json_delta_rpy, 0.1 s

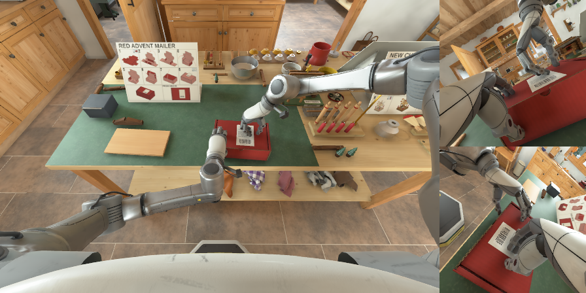R 608 -148 856, -1 -20 -98, 8 98 -20, 18, tips 16 33 134, 24 66 134, 6 67 134, -11 69 131. L 567 -17 823, 56 -13 -82, -82 -2 -57, 79, tips 11 -4 134, 25 -97 135, 7 -103 135, -11 -98 131. Base. Head 0 54. Camera 126 -1 1427, 58 0 -81, 0 -100 0

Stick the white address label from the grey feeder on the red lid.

{"right": {"position": {"x": -0.1, "y": 10.2, "z": 0.1}, "grip": 0.20, "index": {"index_x": 0.3, "index_y": 1.1, "index_z": 0.8}, "middle": {"middle_x": -0.1, "middle_y": 0.3, "middle_z": 1.2}}, "left": {"grip": 0.62}}
